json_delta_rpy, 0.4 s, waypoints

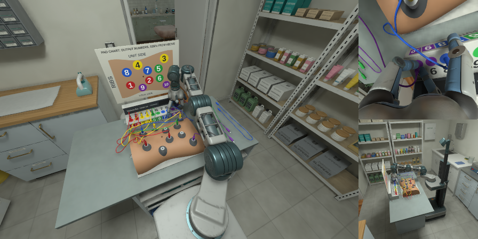R 695 -130 971, 8 -10 -99, 88 47 3, 4, tips 0 -11 156, 97 0 156, 0 12 156, -97 0 156. Base. Camera 15 132 1568, 65 -27 -71, -38 -93 0

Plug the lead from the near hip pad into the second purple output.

{"arm": {"position": {"x": 0.3, "y": -0.3, "z": 0.1}, "rotation": {"roll": 0.3, "pitch": -0.4, "yaw": 0.0}, "grip": 0.08, "thumb": {"thumb_x": 0.0, "thumb_y": -3.7, "thumb_z": -0.1}, "index": {"index_x": -0.1, "index_y": 0.0, "index_z": 0.1}, "middle": {"middle_x": 0.0, "middle_y": 3.9, "middle_z": 0.1}, "ring": {"ring_x": -0.4, "ring_y": 0.0, "ring_z": -0.8}}, "base": {"forward": 0.0, "left": 0.0, "turn_left": 0.1}}
